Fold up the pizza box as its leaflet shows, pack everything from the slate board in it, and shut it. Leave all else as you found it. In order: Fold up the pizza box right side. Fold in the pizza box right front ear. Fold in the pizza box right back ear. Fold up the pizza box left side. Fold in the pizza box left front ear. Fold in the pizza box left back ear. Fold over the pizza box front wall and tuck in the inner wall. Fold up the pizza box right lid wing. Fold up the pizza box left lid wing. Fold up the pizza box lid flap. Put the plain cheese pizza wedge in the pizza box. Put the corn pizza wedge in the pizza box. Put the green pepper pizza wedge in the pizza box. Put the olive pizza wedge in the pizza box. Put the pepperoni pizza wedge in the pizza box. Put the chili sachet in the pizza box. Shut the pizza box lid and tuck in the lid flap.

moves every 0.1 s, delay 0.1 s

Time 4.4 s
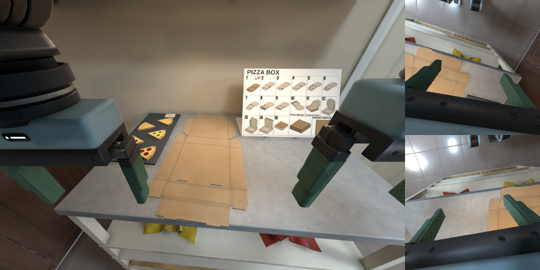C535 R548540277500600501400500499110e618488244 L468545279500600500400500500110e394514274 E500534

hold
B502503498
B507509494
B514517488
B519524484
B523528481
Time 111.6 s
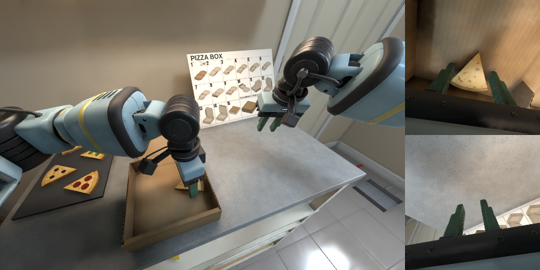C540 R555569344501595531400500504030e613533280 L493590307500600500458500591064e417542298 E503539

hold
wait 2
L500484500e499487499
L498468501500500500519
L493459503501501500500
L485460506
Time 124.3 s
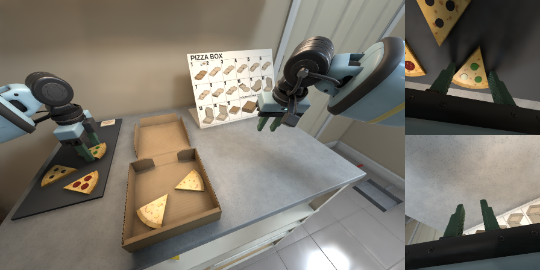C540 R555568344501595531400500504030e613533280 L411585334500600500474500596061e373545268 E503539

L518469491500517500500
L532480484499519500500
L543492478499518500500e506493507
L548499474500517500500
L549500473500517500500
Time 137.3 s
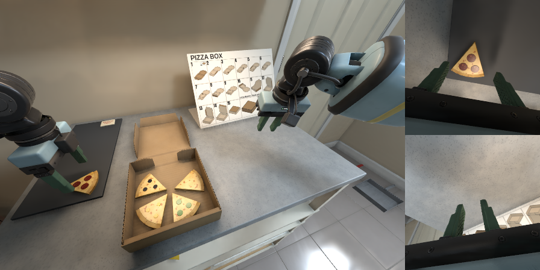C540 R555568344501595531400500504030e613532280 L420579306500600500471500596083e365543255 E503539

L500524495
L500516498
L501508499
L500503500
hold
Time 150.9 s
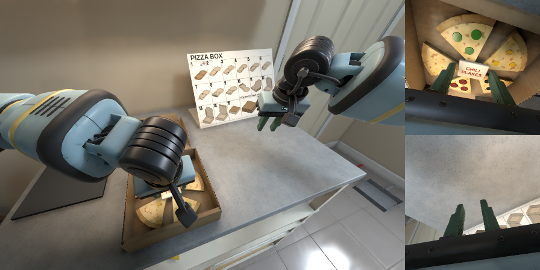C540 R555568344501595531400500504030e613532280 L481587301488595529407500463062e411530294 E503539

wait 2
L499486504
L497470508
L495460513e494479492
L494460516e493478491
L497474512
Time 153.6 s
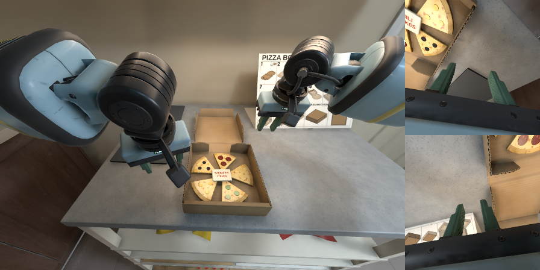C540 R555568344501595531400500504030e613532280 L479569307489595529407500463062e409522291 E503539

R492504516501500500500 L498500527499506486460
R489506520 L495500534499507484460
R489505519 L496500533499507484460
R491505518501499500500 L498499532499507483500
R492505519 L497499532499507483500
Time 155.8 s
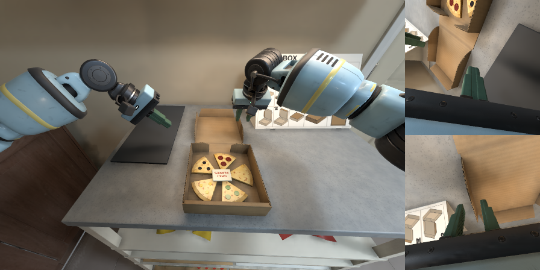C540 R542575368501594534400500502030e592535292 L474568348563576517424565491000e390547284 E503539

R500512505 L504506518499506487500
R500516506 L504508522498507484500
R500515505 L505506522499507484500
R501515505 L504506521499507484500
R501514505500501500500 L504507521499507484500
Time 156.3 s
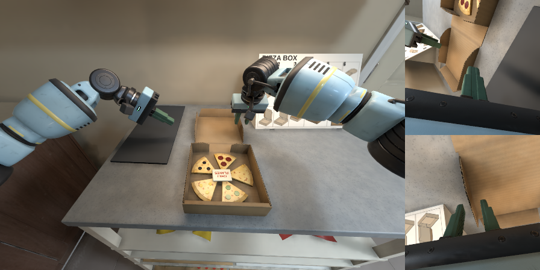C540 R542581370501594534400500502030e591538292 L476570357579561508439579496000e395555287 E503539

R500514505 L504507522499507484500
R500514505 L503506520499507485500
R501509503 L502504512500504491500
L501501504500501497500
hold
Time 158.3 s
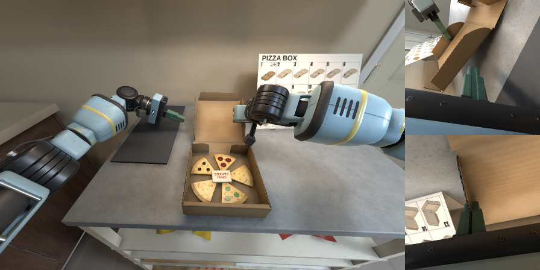C540 R543574367502565576400500503002e607540285 L484577370593538497462593501000e418562297 E503539

R500487489518500499500 L508504505
R500488490517500499500 L508504505
R500492493511500499500
L502501501
hold
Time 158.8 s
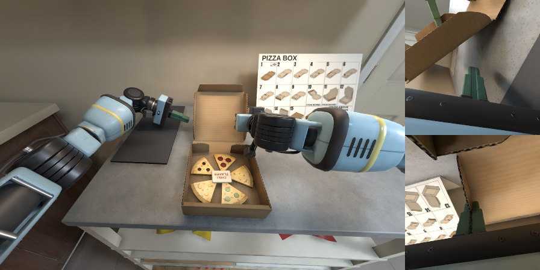C540 R542568361503540592400500503002e612543282 L488579373593538497462593501000e424561298 E503539

L500500500
hold
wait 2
R500500500501499500500 L500499501
hold
R500500500
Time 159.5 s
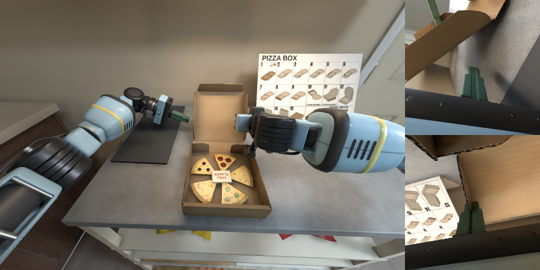C540 R542568361503540592400500503002e612543282 L488579373593538497462593501000e425560298 E503539

hold
hold
L515500499
L531500498
L539501498
R501500501500500500500 L535501499e517498502
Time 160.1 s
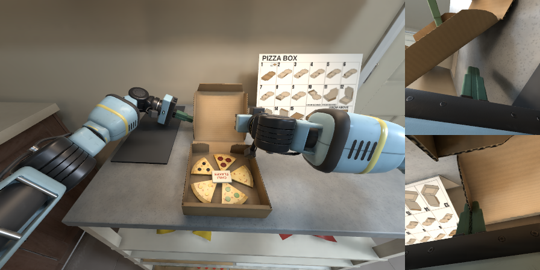C540 R542568361503539592400500503002e613543282 L494579373593538497462593501000e428561299 E503539

R500502503496500500500e499496501 L521500499
R500504506492500500500e497493502 L507499500
R499505507491500500500e495494503
R499505507491500500528e495495503
R500503504494500500500e496496502
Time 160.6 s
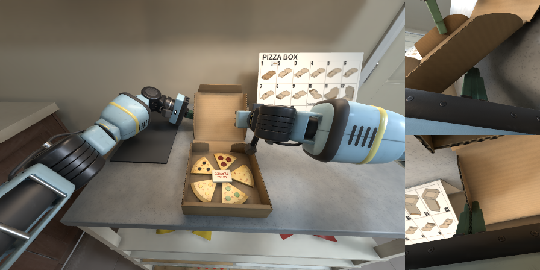C540 R542569363502549587400500503002e611540283 L504578372593538497462593501000e433559300 E503539

hold
hold
R500499496499500500500
R500488481495500500500
R498478463489500500540
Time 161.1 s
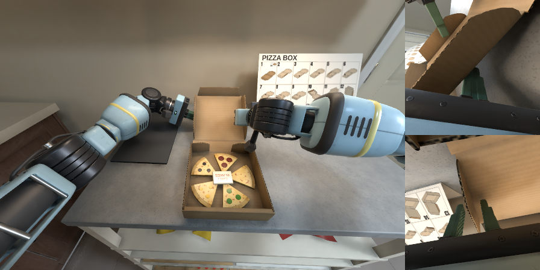C540 R542570364502554584400500503030e610540283 L504579372593538497462593501000e433560300 E503539

R493480453485500500540
R486489450482500500540
R480499449481500501540
R477504449480500501540
R476505449480500500540
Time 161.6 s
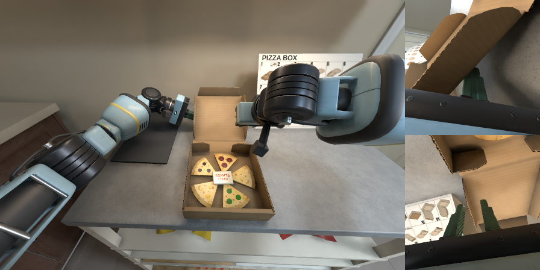C540 R537563340501574567400500503036e610531282 L504578372593538497462593501000e433560300 E503539

R475505448480500500534e479489509
R475505448480500500500
R476505447480500500500
R477505447480500500500
R478507447480501500500
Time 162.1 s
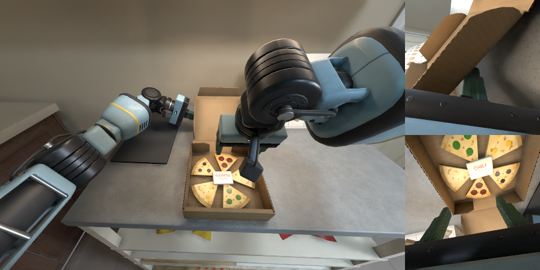C540 R524566313501593537400500503084e600527287 L504578372593538497462593501000e433560300 E503539

R480510446482501501500
R484513446486500501500e485503506
R487516446488500500500
R490519450489500500500
R493524468493500500500
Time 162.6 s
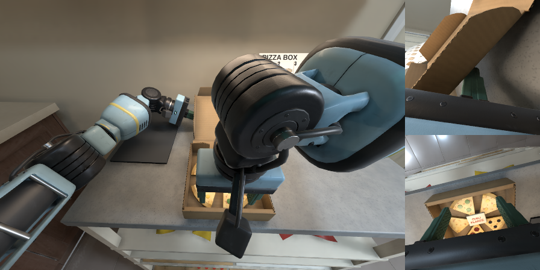C540 R515571284500600510400500503084e590528291 L504578372593538497462593501000e433560300 E503539

R498527490498500500500
R500520508504500500500
R501510517509500500500
R501503518511500500500
R500501515511500500500
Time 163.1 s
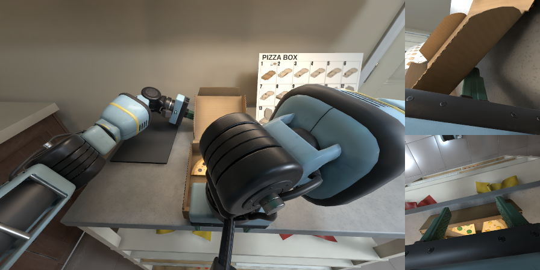C540 R513582280500599510400500503084e588533292 L504578372593538497462593501000e433560300 E503539

R500500509507500500500
hold
hold
hold
R500501501504500500500 L500498489
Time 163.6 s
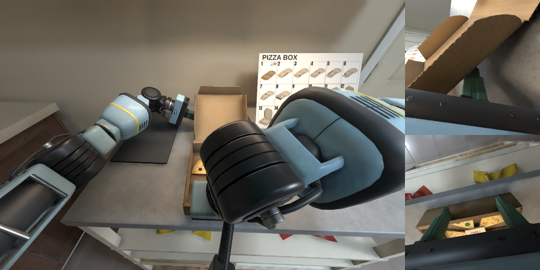C540 R513582284500598520400500503084e588532292 L504578372593538497462593501000e433560300 E503539

R500501501507500499500 L499496478
R500501500509500499500e496491500 L497497471501500502500
R500500501510500500500 L498501467501500506500
R501501501510500500500 L499504465500501510500
L500502467500501511500e474489493
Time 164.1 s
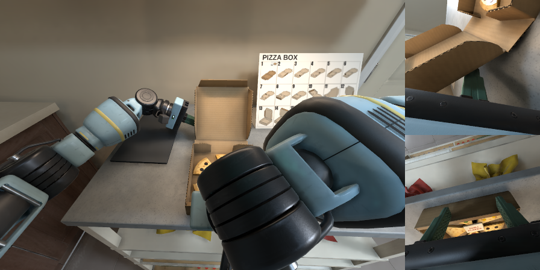C540 R513582284501594534400500503084e586529292 L503578360590544498456590501000e417564296 E503539

R500500501 L500496472500500509500
L499487475
L499482477500501502500
L499480477500501502500
L500483475500501504500
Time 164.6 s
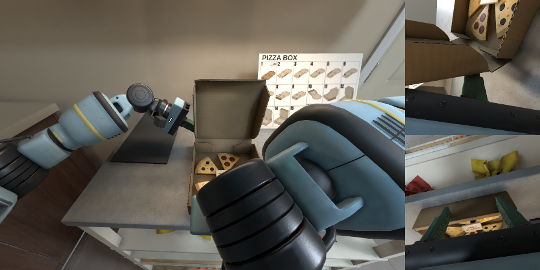C540 R513583285501593537400500503084e585528292 L503573346584554498446584501000e405559292 E503539

L500487473500500507500
L500491473500500508500e490481497
L500497475500501508500
L501503478500501507500
L503508482499501507500
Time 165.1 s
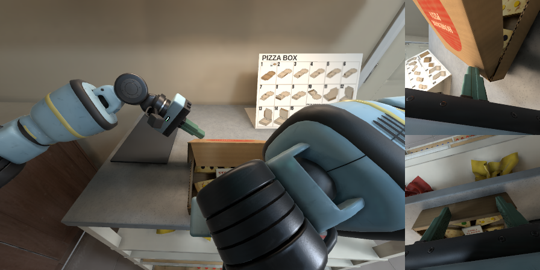C540 R513583284501593536400500502084e585528292 L503568333577564499436577502000e400551291 E503539

L503510490500500506500
L503511492500501505500
L503510493500501503500
L502507496
hold
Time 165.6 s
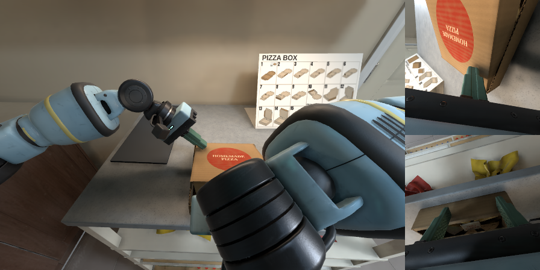C540 R513583285501593537400500503084e585528292 L504572327571571498429571502000e400549291 E503539

hold
R500490494493500500500
R499481489487500500500
R499484497488500501500
R500492510492500501500
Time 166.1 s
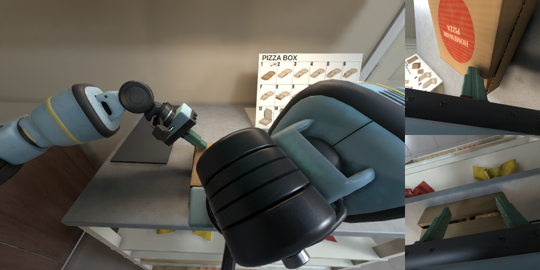C540 R513578282501597526400500503084e586527292 L504573327571570498430571502000e400550291 E503539

R501497517494500500500
R501499516495500500500
R500501510 L500504499
R500503503 L500508499
L500510498
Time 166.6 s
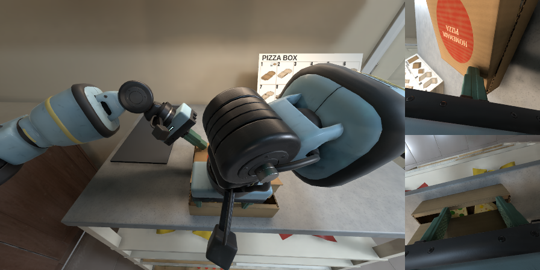C540 R513577288500599517400500503084e589530291 L504573327571570498430571502000e400550291 E503539

R500501498 L500512499
R500500496 L500512500
R500499492 L500510501
R500498488 L500507502
R500498486 L500507503
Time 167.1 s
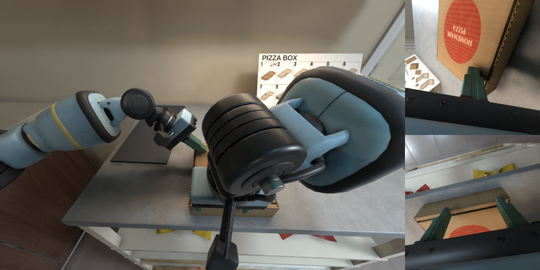C540 R513577286500598518400500503084e589530292 L504576327571570498430571502000e399552291 E503539

R500498492
R500500498
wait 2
R500500501
hold
L500502502
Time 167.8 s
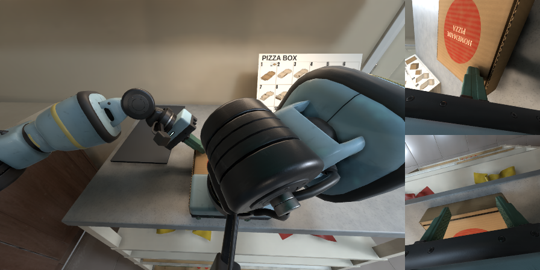C539 R513576282500598518400500503084e588529292 L504576327572570498430572502000e400552291 E503539

L500495502
R509495504497500500500 L493489501500500503540e497486499
R524486508493500500500 L481485497500500507540e493481497
R538482511492500501500 L472485495501500509540e487482493
R543483511494500503500 L469487494501500510540
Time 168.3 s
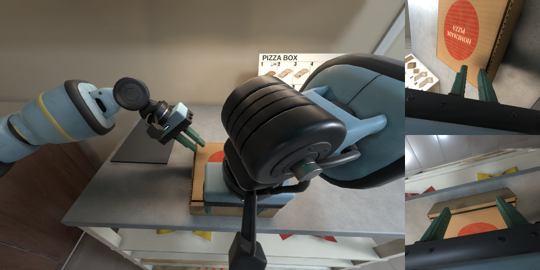C540 R520572285500599511400500503084e593529290 L499572326566575498425566502028e398547290 E503539

R544486511496500504500e549504474 L469487494500500510535
R544489510497500505500 L469487494500500510500
R544491510498500506500 L469487494500500510500
R545492509498500506500 L469487494500500510500
R545491509498500505500 L468487494500500510500
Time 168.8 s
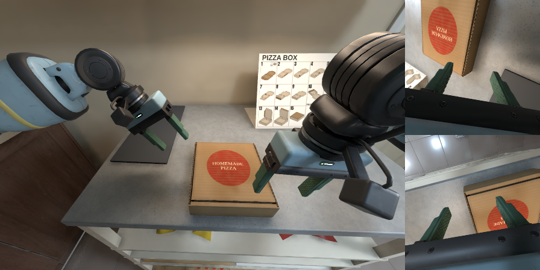C540 R544566290491599504400490503084e620533276 L482564323552585499415552503070e391539285 E503539

R545490510499500505500 L468487494500500510500
R545491510499500506500e529506463 L469487494500500510500e491485490
R545491510498500506500e525505466 L469487494500500510500
R535493507498500504500e516505476 L475489495500500508500
R517497504e507503490 L488495498
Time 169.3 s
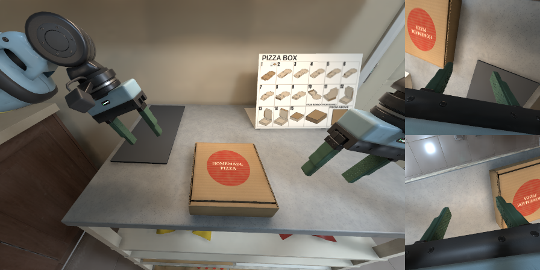C540 R569561296480598501402480503084e637539257 L465558320536593499407536502070e386533280 E503539

R503500502500500500500e501500498
Re500499501
hold
hold
hold
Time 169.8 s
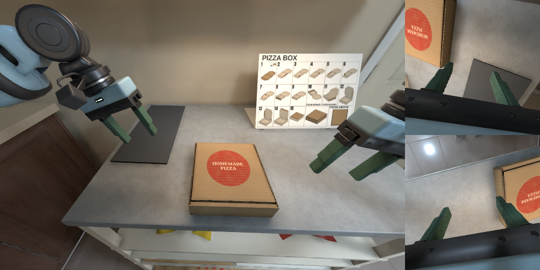C540 R571561296479598500402479503084e639539254 L464557319534594499406534502070e385531279 E503539

hold
hold
hold
hold
hold
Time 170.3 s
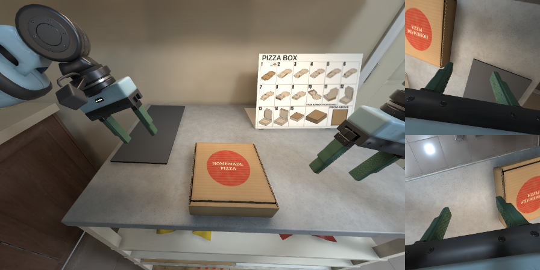C540 R571561296479598500402479503084e639539254 L464557319534594499406534502070e385531279 E503539

hold
hold
hold
hold
hold
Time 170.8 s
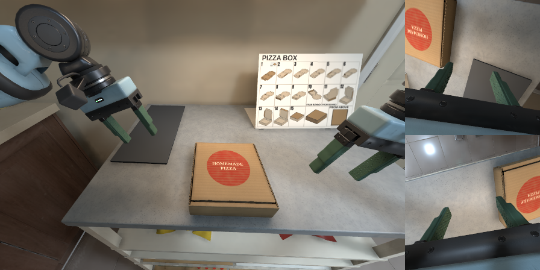C540 R571561296479598500402479503084e639539254 L464557319534594499406534502070e385531279 E503539

done
